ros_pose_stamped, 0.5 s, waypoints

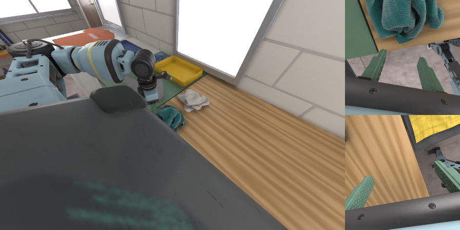R 308 -491 1072, 0 0 -100, -99 17 0, 110. L 324 379 972, 2 2 -100, -43 -90 -2, 56. Base. Head 45 52. Camera 131 53 1373, 44 44 -79, 71 -71 0
right_pose: {position: {x: 0.3083, y: -0.4911, z: 1.0723}, orientation: {x: -0.645, y: 0.765, z: 0.001, w: 0.000}}
right_gripper: {position: 0.1100}
left_pose: {position: {x: 0.3245, y: 0.3788, z: 0.9715}, orientation: {x: -0.975, y: 0.222, z: -0.006, w: 0.010}}
left_gripper: {position: 0.0562}
base: {forward: 0.0000, left: 0.0000, turn_left: 0.000}
head: {pan: 0.786, tilt: 0.907}

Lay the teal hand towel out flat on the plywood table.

right_pose: {position: {x: 0.3084, y: -0.4910, z: 1.0725}, orientation: {x: -0.644, y: 0.765, z: 0.002, w: 0.000}}
left_pose: {position: {x: 0.3184, y: 0.3820, z: 0.9506}, orientation: {x: -0.913, y: 0.407, z: -0.014, w: 0.019}}
base: {forward: 0.0002, left: -0.0001, turn_left: 0.000}
head: {pan: 0.784, tilt: 0.907}
